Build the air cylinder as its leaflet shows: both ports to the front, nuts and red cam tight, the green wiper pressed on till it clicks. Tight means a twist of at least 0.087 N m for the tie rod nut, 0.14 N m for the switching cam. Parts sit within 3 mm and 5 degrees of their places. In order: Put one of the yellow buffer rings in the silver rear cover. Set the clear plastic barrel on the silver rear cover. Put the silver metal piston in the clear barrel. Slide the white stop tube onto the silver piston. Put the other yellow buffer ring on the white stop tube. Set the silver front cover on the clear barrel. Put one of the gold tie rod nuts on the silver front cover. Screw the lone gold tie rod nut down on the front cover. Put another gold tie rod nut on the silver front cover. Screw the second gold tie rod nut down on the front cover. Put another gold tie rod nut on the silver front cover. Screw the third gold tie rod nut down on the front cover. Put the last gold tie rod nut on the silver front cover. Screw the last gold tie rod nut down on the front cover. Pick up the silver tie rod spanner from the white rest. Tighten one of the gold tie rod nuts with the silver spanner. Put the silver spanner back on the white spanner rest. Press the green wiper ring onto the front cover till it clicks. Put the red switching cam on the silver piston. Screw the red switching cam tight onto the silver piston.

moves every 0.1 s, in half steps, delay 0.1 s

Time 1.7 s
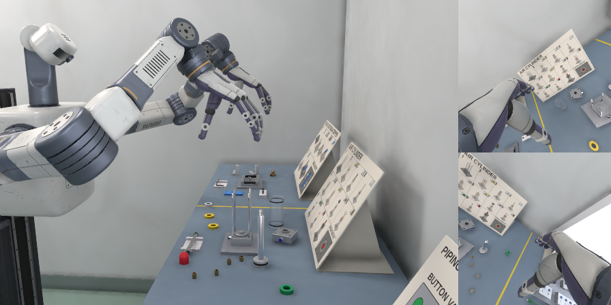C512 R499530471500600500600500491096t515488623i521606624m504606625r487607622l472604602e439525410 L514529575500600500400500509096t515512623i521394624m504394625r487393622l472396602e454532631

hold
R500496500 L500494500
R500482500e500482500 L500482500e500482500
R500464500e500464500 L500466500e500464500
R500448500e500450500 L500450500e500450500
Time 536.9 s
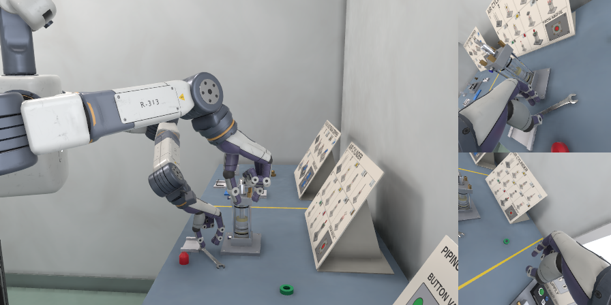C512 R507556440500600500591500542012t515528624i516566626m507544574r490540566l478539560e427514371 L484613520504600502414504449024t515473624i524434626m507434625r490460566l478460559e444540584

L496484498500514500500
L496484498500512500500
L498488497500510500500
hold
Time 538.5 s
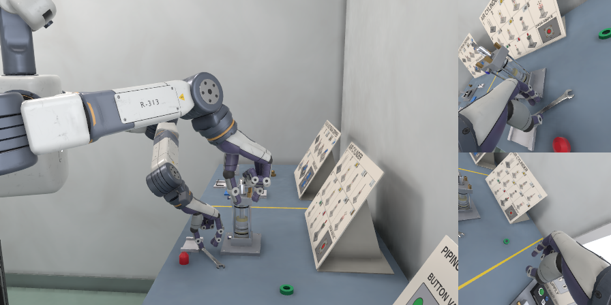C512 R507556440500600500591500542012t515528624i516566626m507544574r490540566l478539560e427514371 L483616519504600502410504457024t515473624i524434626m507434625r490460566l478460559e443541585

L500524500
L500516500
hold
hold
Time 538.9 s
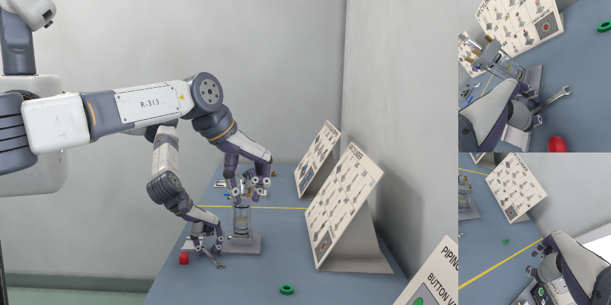C512 R507556440500600500591500542012t515528624i516566626m507544574r490540566l478539560e427514371 L483620519504600502409504458024t515473624i524434626m507434625r490460566l478460559e443542585

hold
Lt500495500i500506500m500505500
L500500500
Li500506500m500505500
Lt500496500i500506500m500505500
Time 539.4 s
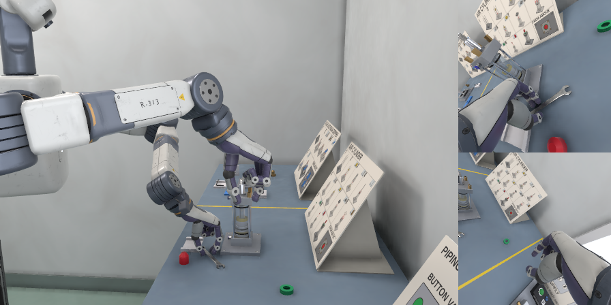C512 R507556440500600500591500542012t515528624i516566626m507544574r490540566l478539560e427514371 L483620519504600502409504458014t515468624i524440626m507439625r490460566l478460559e443542585

Li500506500m500505500
Lt500496500i500506500m500506500
Lt500496500i500505500m500506500
Lt500496500i499500499m500506499
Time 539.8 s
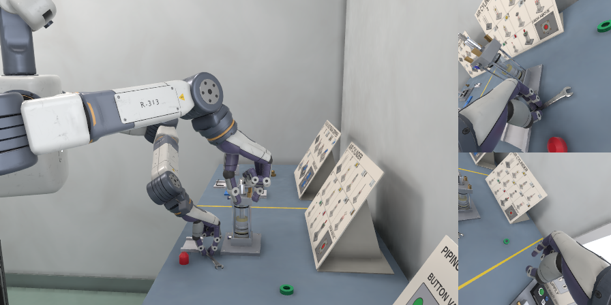C512 R507556440500600500591500542012t515528624i516566626m507544574r490540566l478539560e427514371 L483620519504600502409504458003t515464624i524446626m507445626r490460566l478460559e443542585

Lt500496500m499500499
Lt500495500
Lt500495500
L500500500t500497499i500501500m500503500
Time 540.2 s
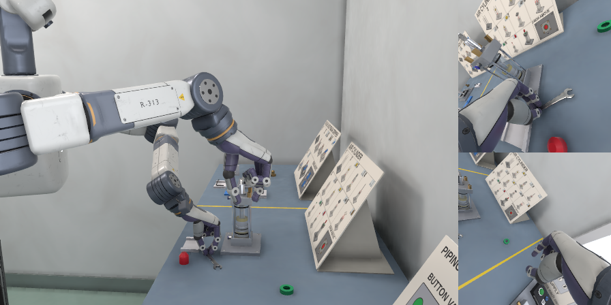C512 R506556440500600500591500542012t515528624i516566626m507544574r490540566l478539560e427514371 L483620519504600502409504458000t515460625i523445625m506445625r490460566l478460559e443542585

L500498500t501493497i500504499m500506498r500500498l501500499
L500494500t501488495i499506498m500508497r500500497l501500497
L500488500t501489495i499505498m499508496r500500497
L500480500t501491496m499507496r500500497l501500498
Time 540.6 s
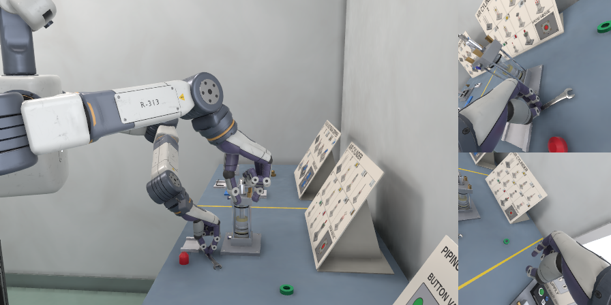C512 R507556440500600500591500542012t515528624i516566626m507544574r490540566l478539560e427514371 L483619519504600501409504458000t515456623i523447625m506448625r490460564l479460557e443542585

L500476500t501491496i499505498m499506497r500500497l500500498
L500478500r500500497l500500498
L500486500m500505498r500500497l500500498
Lr500500497l500499498
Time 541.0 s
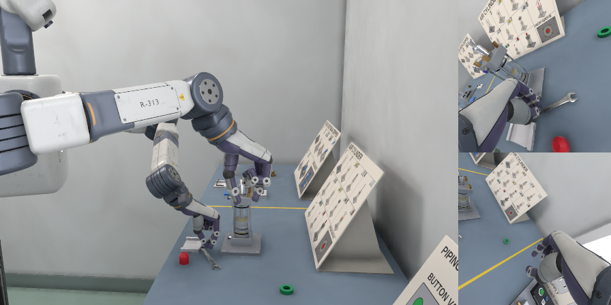C512 R507556440500600500591500542012t515528624i516566626m507544574r490540566l478539560e427514371 L483615519504600502409504458000t515455622i523448624m505449624r490460560l479460554e443540586

Lr500499497l500499498
Ll500499498
hold
Lr499499499l500499499
hold
Lr500498499
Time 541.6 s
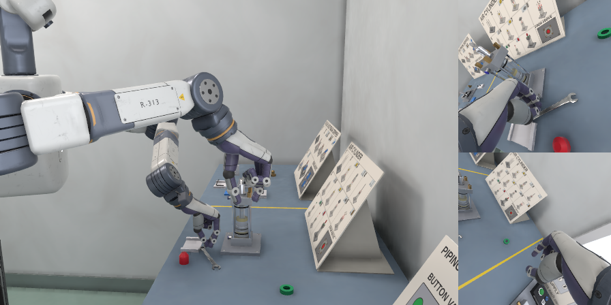C512 R507556440500600500591500542012t515528624i516566626m507544574r490540566l478539560e427514371 L483614519504600502409504458000t515455622i523448624m506449625r490458556l478458551e443540586

hold
L500498500
hold
Lr499499500
hold
L500504500
L500508500
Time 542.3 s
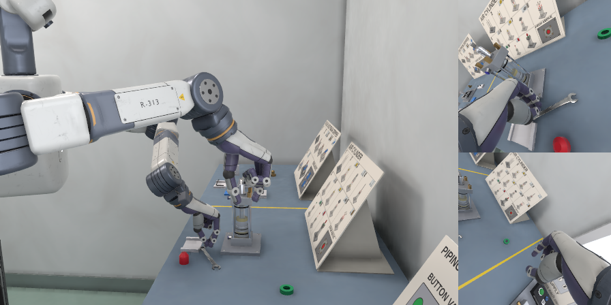C512 R507556440500600500591500542012t515528624i516566626m507544574r490540566l478539560e427514371 L483614519504600502409504458000t515455622i523448624m506449625r490457556l478458551e443540586

L500514500
L500518500
L500520500e501504494
L500518500
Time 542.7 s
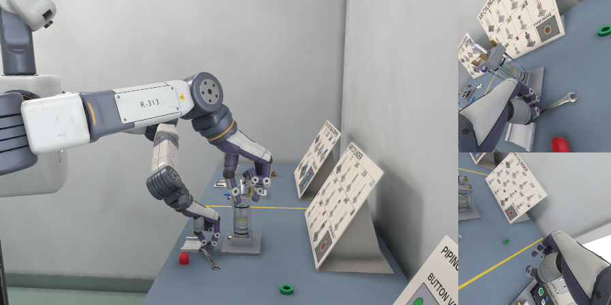C512 R507556440500600500591500542012t515528624i516566626m507544574r490540566l478539560e427514371 L483617519504600502409504458000t515455622i523448624m506449625r490457556l478458551e443541585

L500512500
hold
hold
hold
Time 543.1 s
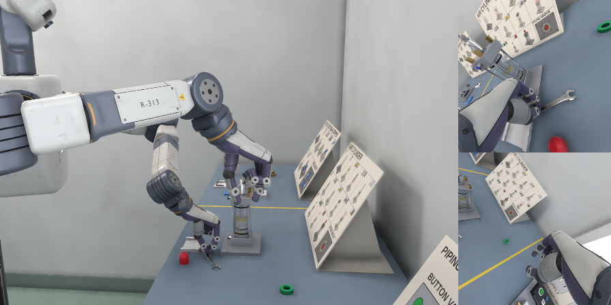C512 R507556440500600500591500542012t515528624i516566626m507544574r490540566l478539560e427514371 L483619519504600502409504458000t515456623i523448624m506449625r490457556l478458551e443542585

Lt501491497
Lt501497499i499500500m500500499r500501501l500501501
Lt500508501i501492501m500491500r500501504l501503503
Lt500516502i501487501m500486501r501504507l501502507
Lt500516502m500487501r500502507
Lr500501505l500500504
Lr500500502
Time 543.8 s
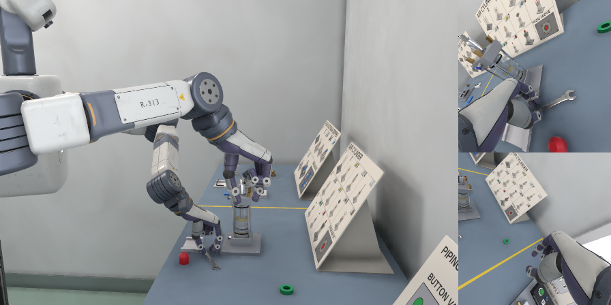C512 R507556440500600500591500542012t515528624i516566626m507544574r490540566l478539560e427514371 L483619519504600502409504458018t515469625i524436625m506436625r490460563l479461557e443542585

Lr500500502l500500501
hold
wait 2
L500498500
L500494500
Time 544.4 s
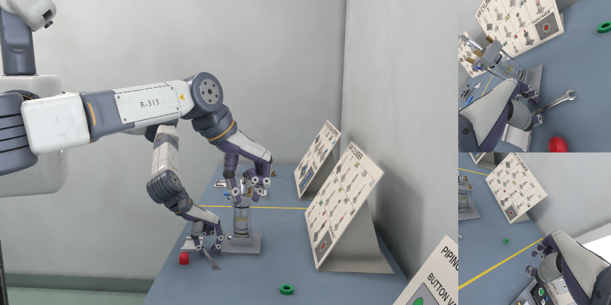C512 R507556440500600500591500542012t515528624i516566626m507544574r490540566l478539560e427514371 L483619519504600502409504458024t515473625i524434625m506433625r490460566l478461559e443542585

L500484500
L500476500
L500474500
L500478500
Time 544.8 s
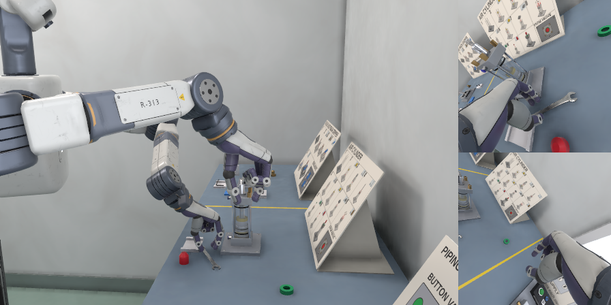C512 R507556440500600500591500542012t515528624i516566626m507544574r490540566l478539560e427514371 L483615519504600502409504458024t515473625i524434625m506433625r490460566l478461559e443540585

hold
hold
L500500500
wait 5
L499496498500502500500
L499492498500504500500
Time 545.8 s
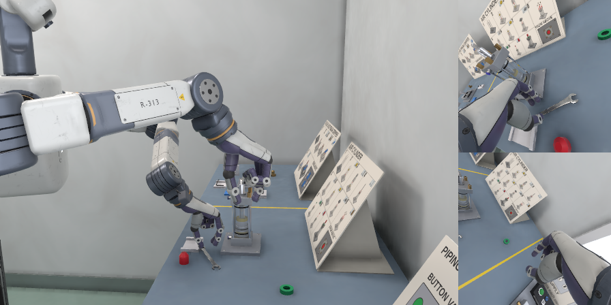C512 R507556440500600500591500542012t515528624i516566626m507544574r490540566l478539560e427514371 L483613519504600502409504458024t515473625i524434625m506433625r490460566l478461559e444539586

L496486498500510500500
L496484498502512499500
L496484498502512499500
L498488497500508500500
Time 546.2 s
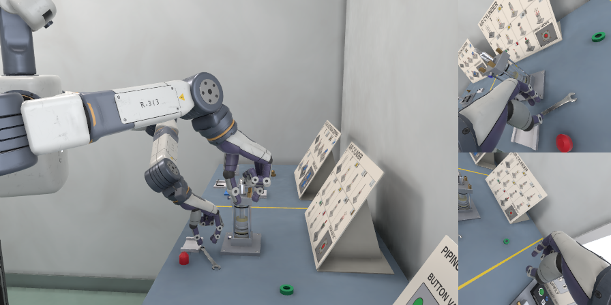C512 R507556440500600500591500542012t515528624i516566626m507544574r490540566l478539560e427514371 L482611519504600502407505465024t515473625i524434625m506433625r490460566l478461559e443537587

L499494498500506500500
hold
hold
L500500500
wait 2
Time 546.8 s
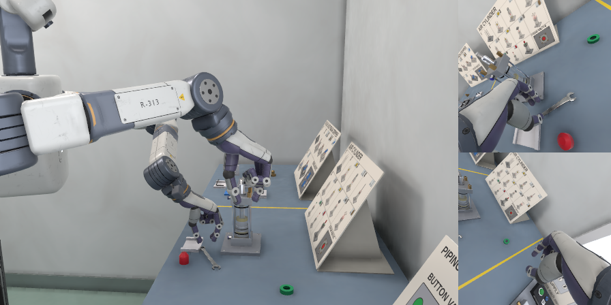C512 R507556440500600500591500542012t515528624i516566626m507544574r490540566l478539560e427514371 L482610519504600502406505467024t515473625i524434625m506433625r490460566l478461559e443536588

hold
L500506500
L500514500
L498528501498500501500e499510496
L497536499
L499540498
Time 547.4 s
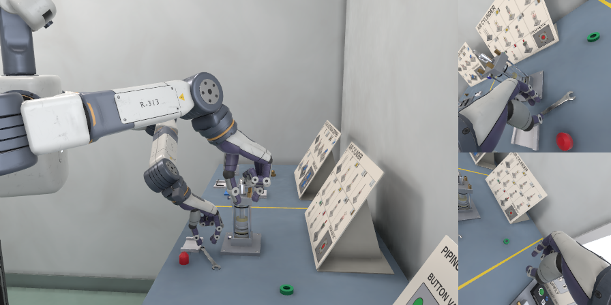C512 R507556440500600500591500542012t515528624i516566626m507544574r490540566l478539560e427514371 L482613519504600501406504467024t515473625i524434625m506433625r490460566l478461559e443538587

L499536498
L500526500
L500516500
hold
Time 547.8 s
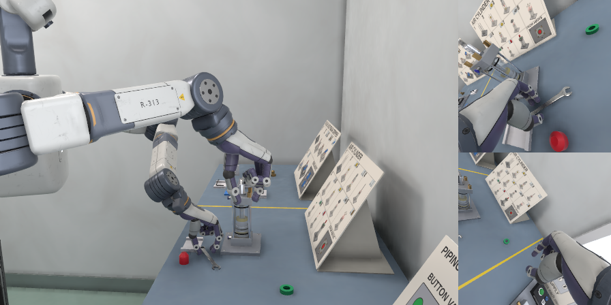C512 R507556440500600500591500542012t515528624i516566626m507544574r490540566l478539560e427514371 L482619518504600501406504467024t515473625i524434625m506433625r490460566l478461559e443541586

hold
hold
Lt500494500i500506500m500505500
hold
Lt500494500i499506500m500505500
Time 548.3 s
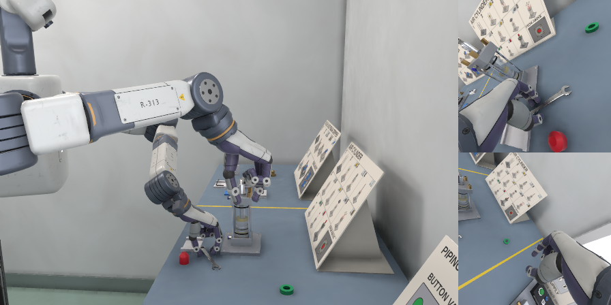C512 R507556440500600500591500542012t515528624i516566626m507544574r490540566l478539560e427514371 L482620518504600501406504467018t515470625i524438626m506436625r490460566l478461559e443542586

Lt500494500i499506500m500505500
Lt499494500i500506500m500505500
Lt499494500i500506500m500505500
Lt500494500i500500499m500505500
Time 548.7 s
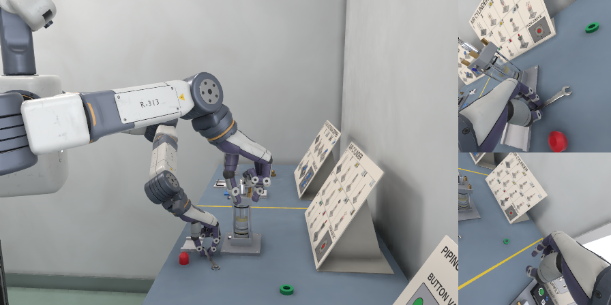C512 R507556440500600500591500542012t515528624i516566626m507544574r490540566l478539560e427514371 L482620518504600501406504467004t515463625i524444626m506442626r490460566l478461559e443542586

Lt500499499m500505500
Lt500495498i500504499m500501499
L500500500t501490496i499507499m500503497r500500498l501500499
L498498501t501489497m500504498r500500497l501500497
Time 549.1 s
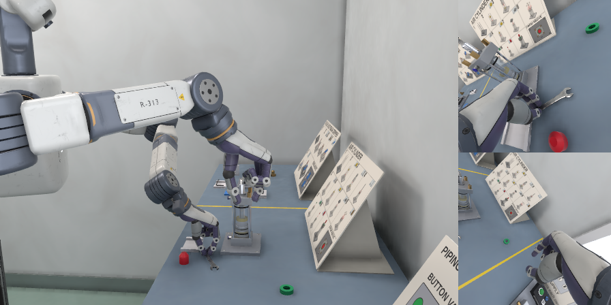C512 R507556440500600500591500542012t515528624i516566626m507544574r490540566l478539560e427514371 L482619518504600501406504467000t515460624i524445625m506445626r490460566l478461559e443542586

L500494500t501491497i499505498m500504498r500500497
L500490500r500500497l500500497
L500482500t501492497i499505498m500504498r500500497
L500476500t501491497i498505498r500500497l500500498
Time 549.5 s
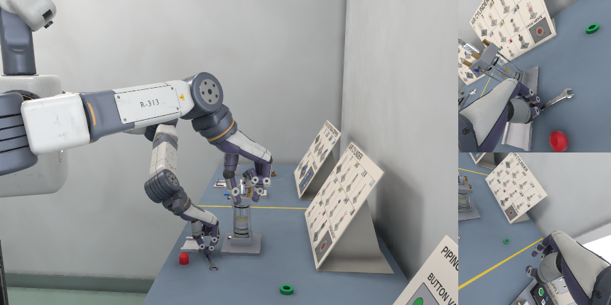C512 R507556440500600500591500542012t515528624i516566626m507544574r490540566l478539560e427514371 L482618519504600501406504467000t515455623i524449625m506447624r490460562l479461556e443541587

L500476500t502490496i498506498r500500497l501499498
L500484500t502489496m499505498r500499497l501499498e503486501
L500492500l500499498e503488498
Lr500499498
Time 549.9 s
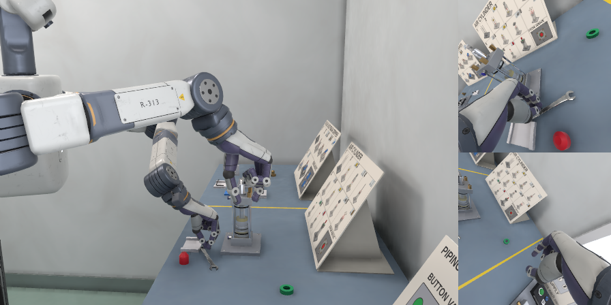C512 R507556440500600500591500542012t515528624i516566626m507544574r490540566l478539560e427514371 L482615519504600501406504467000t515455623i524448625m506447624r490460559l479460553e443539587

Li498507498l500499499
Lr500499499l500499499
Lt502489496i498507497l500499499
Li498507497r499499499
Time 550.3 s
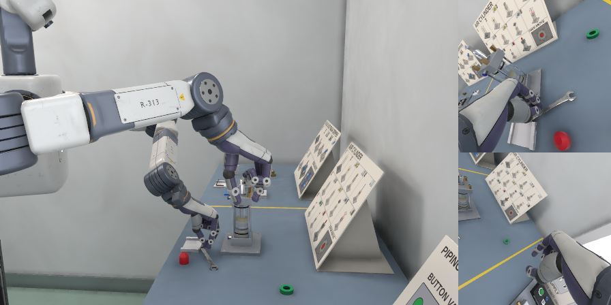C512 R507556440500600500591500542012t515528624i516566626m507544574r490540566l478539560e427514371 L482614519504600501406504467000t514455623i524449625m506447625r490458557l478458551e443538587

Lr499499499
Lr500499499
Lr500499499
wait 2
L500504500
L500510500
L500516500
L500520500
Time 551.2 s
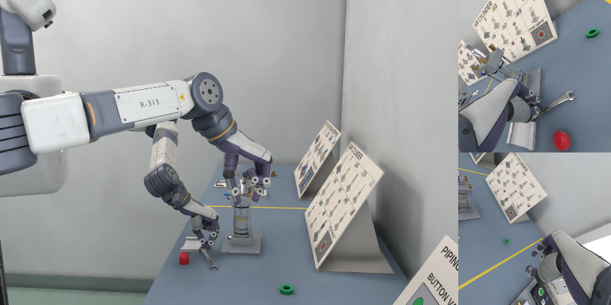C512 R507556440500600500591500542012t515528624i516566626m507544574r490540566l478539560e427514371 L482615519504600501406504467000t514454623i523449625m506447625r490457556l478458551e443539587

L500520500
L500516500
hold
L500504500
